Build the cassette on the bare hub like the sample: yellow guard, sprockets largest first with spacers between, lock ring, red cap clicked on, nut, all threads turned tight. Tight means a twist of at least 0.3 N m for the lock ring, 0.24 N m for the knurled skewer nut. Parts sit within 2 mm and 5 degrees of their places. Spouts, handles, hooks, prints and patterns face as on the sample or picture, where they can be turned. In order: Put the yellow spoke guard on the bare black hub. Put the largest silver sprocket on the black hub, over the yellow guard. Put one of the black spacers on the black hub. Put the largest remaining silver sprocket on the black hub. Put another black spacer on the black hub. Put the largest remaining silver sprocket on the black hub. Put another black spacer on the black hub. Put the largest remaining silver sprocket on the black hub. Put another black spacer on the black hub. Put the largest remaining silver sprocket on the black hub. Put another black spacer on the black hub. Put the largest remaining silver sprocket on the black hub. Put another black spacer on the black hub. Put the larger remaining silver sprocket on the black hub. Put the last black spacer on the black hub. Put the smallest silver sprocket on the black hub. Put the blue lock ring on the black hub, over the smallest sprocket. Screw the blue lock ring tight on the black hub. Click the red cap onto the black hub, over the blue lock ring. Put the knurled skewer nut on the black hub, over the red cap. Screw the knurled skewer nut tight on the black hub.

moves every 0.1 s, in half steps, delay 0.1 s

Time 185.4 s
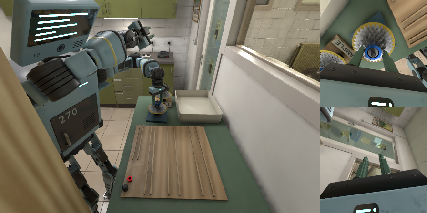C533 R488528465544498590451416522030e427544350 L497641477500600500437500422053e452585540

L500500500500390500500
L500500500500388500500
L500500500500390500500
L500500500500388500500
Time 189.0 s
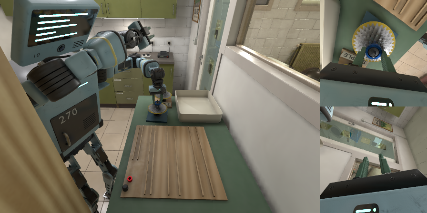C533 R488528465544498590451416522030e427543350 L497641477500600500400500496043e452585540

L500500496500610502500
L500500496498612502500
L500500496498612502500
L500500498500610502500
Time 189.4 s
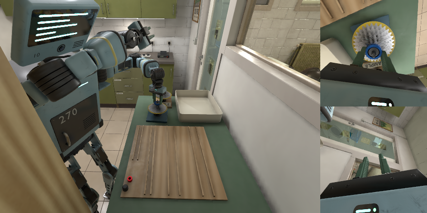C533 R488528465544498590451416522030e427544350 L497641477500600500429500570043e452585540

L500500498500612502500
L498500498500612502500
L498500498500612502500
L498502498500612502500
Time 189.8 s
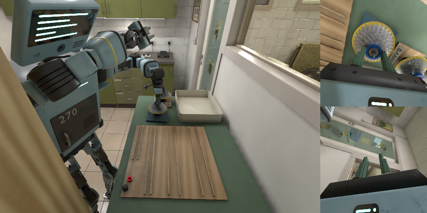C533 R489528465544498590451416522030e427544350 L497641477501600500493500600043e452585540

L498502498502612502500
L500502498502604502500
L500500498500566500500
L500500500500526500500
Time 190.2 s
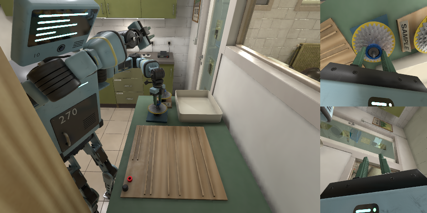C533 R488528465544498590451416522030e427543350 L497641477500600500567500575043e452586540

hold
hold
L500500500500498500510
hold
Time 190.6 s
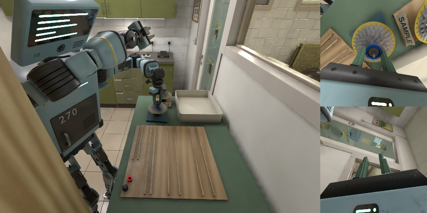C533 R488528465544498590451416522030e427544350 L497641477500600500575500566043e452586540

hold
hold
L500500500500494500500
L500500500500456500500
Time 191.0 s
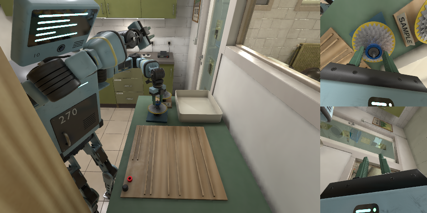C533 R488528465544498590451416522030e427543350 L497641477500600500574500567053e452586540

L500500500500414500500
L500500500500392500500
L500500500500388500500
L500500500500388500500
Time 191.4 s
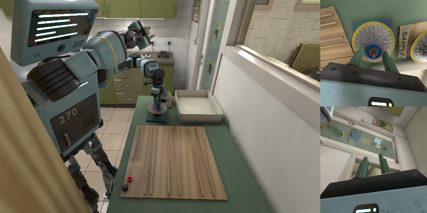C533 R488528465544498590451416522030e427543350 L497641477500600500530500595053e452586540

L500500500502390500500
L500502500502390500500
L500502500500388498500
L500500500500390498500
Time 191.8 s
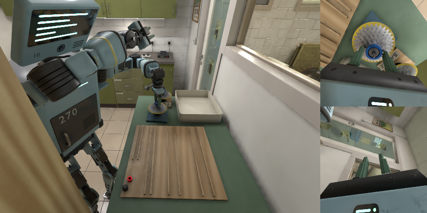C533 R488528465544498590451416522030e427543350 L497641477500600500451499587053e453586540

L498498500500390500500
L500500500500390500500
L500500500500390500500
L500500500500388498500
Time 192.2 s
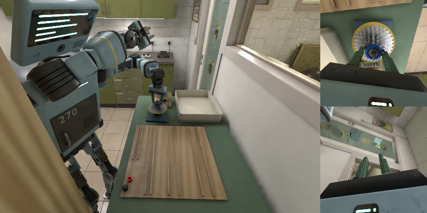C533 R488528465544498590451416522030e427543350 L497641477500600500401500514053e452586540

L500500500500388498500
L500500500500388500500
L500500500500390500500
L500500500500390500500e500496500
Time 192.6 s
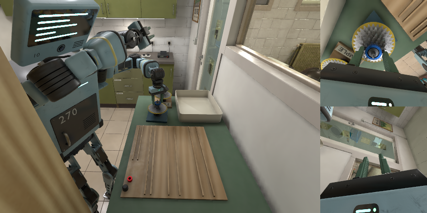C533 R488528465544498590451416522030e427543350 L497641477500600500423500436053e452586540

L500500500500388500500
L500500500500388500500
L500502500500388500500
L500500498502390498500
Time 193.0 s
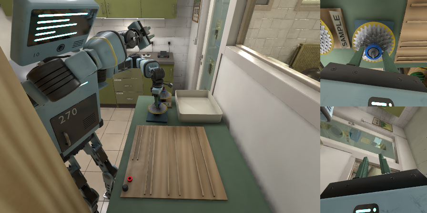C533 R488528465544498590451416522030e427544350 L497641477500600500484500401053e452586540

L500500500502388500500
L500500500500388500500
L500500500500388500500
L500500500500390500500
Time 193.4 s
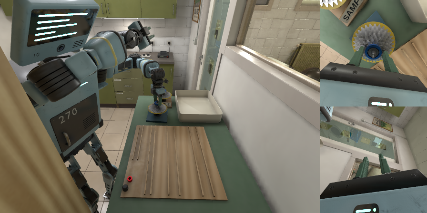C533 R489528465544498590451416522030e427544350 L497641477500600500562500421053e452586540

L500500500500390500500
L500500500500390498500
L500500500502396500500e502494500
L500500500500434500500
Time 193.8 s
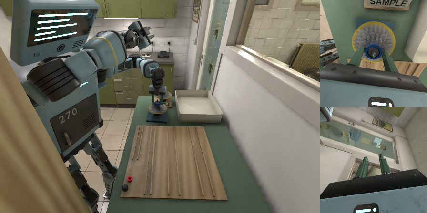C533 R489528465544498590451416522030e427544350 L497641477500600500600500491053e452587540

L502498500500476500500
hold
L500500500500500500481
hold
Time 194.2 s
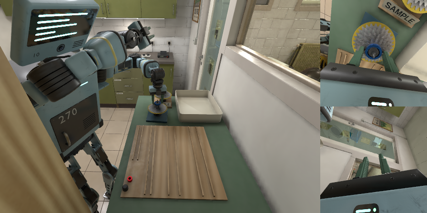C533 R488528465544498590451416522030e427544350 L497641477500600500598500521053e452586540

hold
hold
L500500500500508500500
L500500500500546500500
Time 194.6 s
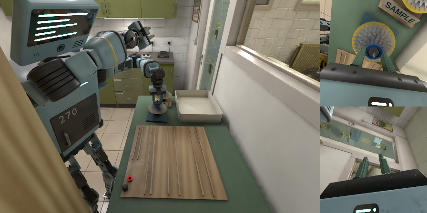C533 R488528465544498590451416522030e427544350 L497641477500600500598500521043e452586540

L500500500500586500500
L500500500500608500500
L500500500500610500500
L500500500500610500500
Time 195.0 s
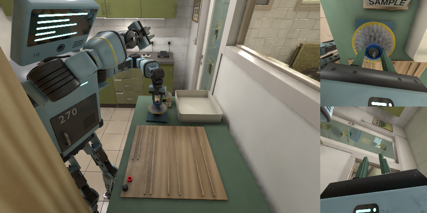C533 R488528465544498590451416522030e427544350 L497641477500600500595500468043e452586540

L500500500500612500500
L502500500500612502500
L502500500500612502500
L502500498500610500500
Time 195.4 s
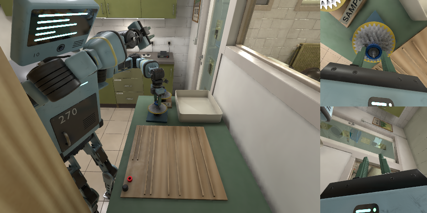C533 R488528465544498590451416522030e427544350 L497641477500600500541500409043e452586540

L502500498500610500500
L502500498500612500500
L502500498500612500500
L502500498500612500500
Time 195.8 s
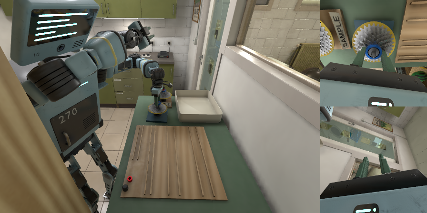C533 R488528465544498590451416522030e427544350 L497641477500600500452500412043e452586540

L502500498500610500500
L502500498500610500500
L500500496500610502500e504492500
L500500496500612502500
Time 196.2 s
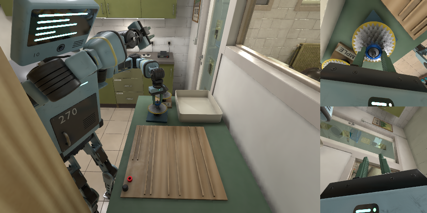C533 R488528465544498590451416522030e427543350 L497641477500600500403500474043e452586540

L500500496500620500500
L500500496498616502500
L500500496498612502500
L500500496500612502500
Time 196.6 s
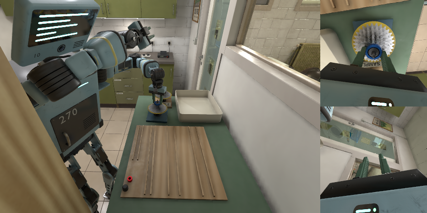C533 R488528465544498590451416522030e427543350 L497641477500600500411500545043e452586540

L500500496500612502500
L498500498500612502500
L498500498500610502500
L498500498500610502500
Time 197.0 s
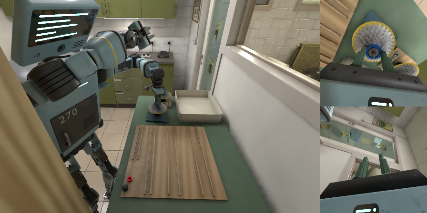C533 R488528465544498590451416522030e427543350 L497642477501600500472500596043e452586540

L498500498500612502500
L498500498500612502500
L498500498502604502500
L498500498502566502500
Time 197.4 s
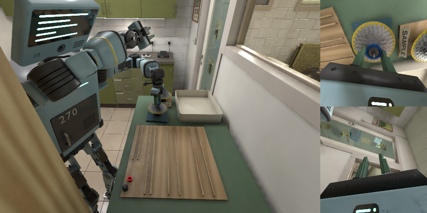C533 R489528465544498590451416522030e427543350 L497642477500600500552500586043e452586540

hold
L500500500500504500500
hold
hold
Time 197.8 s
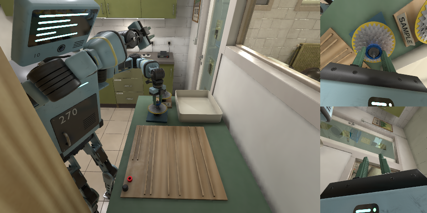C533 R489528465544498590451416522030e427543350 L497642477500600500574500567043e452586540

L500500500500500500510
hold
hold
hold
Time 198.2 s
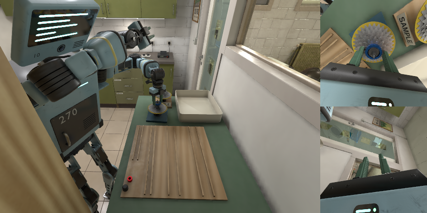C533 R488528465544498590451416522030e427543350 L497642477500600500574500567053e452586540

L500500500500492500500
L500500500500458500500
L500500500500420500500
L500500500500402500500
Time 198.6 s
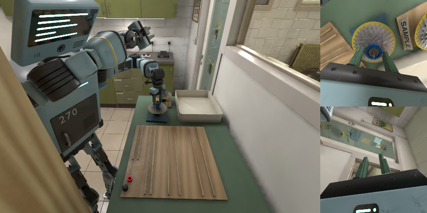C533 R488528465544498590451416522030e427543350 L497642477500600500559500581053e452586540

L500500500500400500500
L500500500500400500500
L500500500500400500500
L498500500500400500500
